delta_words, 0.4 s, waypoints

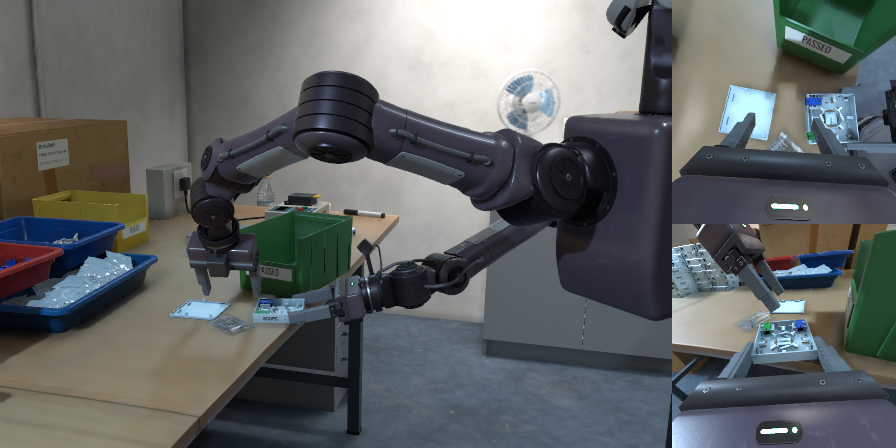R -66 415 1175, -98 22 2, 2 0 100, 85. L -184 376 1166, 5 86 51, 99 1 -11, 81. Camera 428, 0 21 98, 100 -1 0

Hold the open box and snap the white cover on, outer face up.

R right 0 tipaway 0 close 6 L left 57 down 9 away 23 tipnear 1 cw 6 open 27
